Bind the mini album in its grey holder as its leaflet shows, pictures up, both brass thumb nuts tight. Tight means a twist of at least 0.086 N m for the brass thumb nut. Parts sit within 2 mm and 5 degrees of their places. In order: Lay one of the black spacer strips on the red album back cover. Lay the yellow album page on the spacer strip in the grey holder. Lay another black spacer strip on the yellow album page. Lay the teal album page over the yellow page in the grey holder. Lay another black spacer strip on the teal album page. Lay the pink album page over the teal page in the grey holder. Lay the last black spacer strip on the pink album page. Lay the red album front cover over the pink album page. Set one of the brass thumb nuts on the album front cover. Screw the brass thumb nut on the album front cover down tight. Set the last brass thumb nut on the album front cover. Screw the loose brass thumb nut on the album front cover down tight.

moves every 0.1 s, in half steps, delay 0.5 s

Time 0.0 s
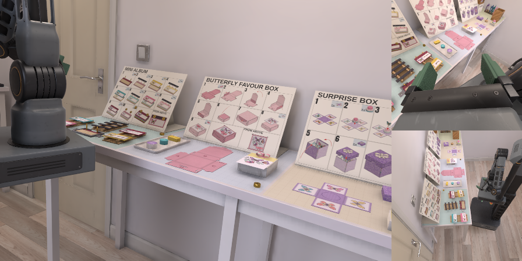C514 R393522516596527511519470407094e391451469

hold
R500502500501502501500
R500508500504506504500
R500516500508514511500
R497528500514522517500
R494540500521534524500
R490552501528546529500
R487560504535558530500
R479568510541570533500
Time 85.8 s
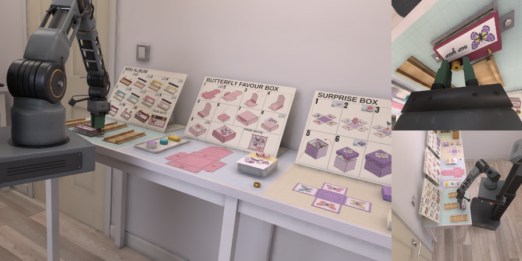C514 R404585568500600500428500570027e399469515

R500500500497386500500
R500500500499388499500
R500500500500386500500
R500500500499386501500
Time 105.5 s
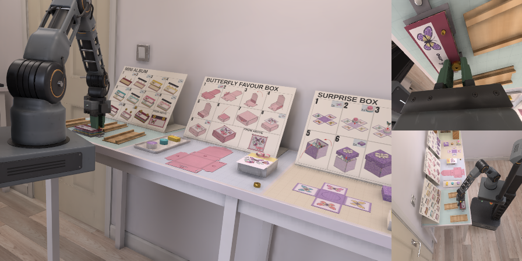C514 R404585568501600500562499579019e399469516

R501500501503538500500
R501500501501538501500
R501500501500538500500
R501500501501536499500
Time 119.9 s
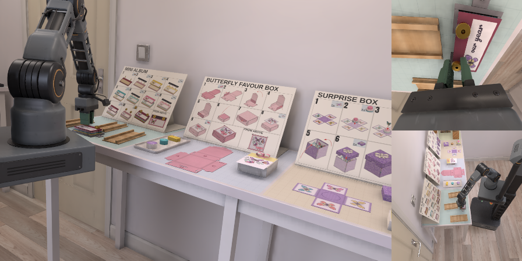C514 R390584577500600500477500403019e393472519

R500502500500606500500
R500502500500606500500
R500502500500606500500
R500502500501606499500
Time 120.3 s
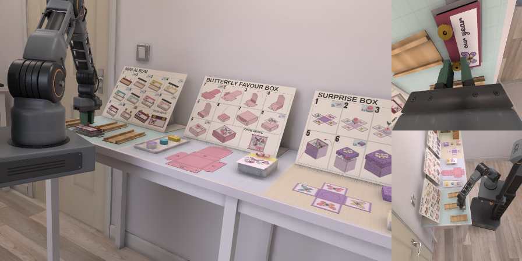C514 R390584577500600500435500424019e393472519

R500502500501606499500
R500502500500606500500
R500502500501606501500
R500502500500606500500
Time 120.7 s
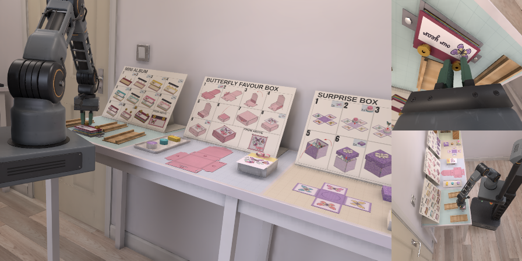C514 R390584577500600500402500481019e393472519

R500502500500606500500
R500502500500606500500
R500502500501606499500
R500502500500606500500
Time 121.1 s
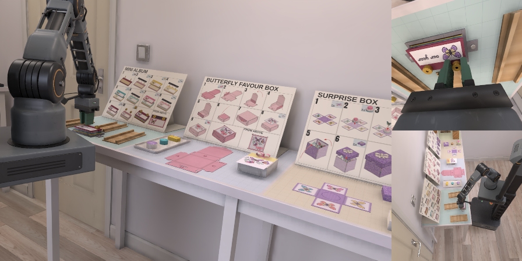C514 R390584577500600500422500562019e393472519

R500502500500604500500
R500502500500604500500
R500502500501604499500
R500502500501606499500
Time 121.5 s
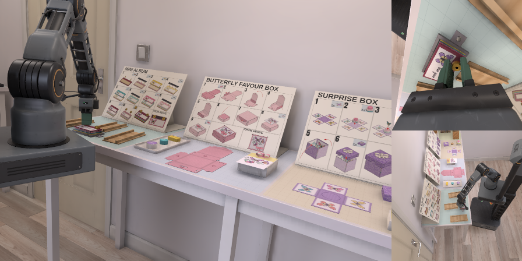C514 R390584577500600500488500599019e393472519

R500502500501598499500
R500502500500562500500
R500502500500524500500
hold
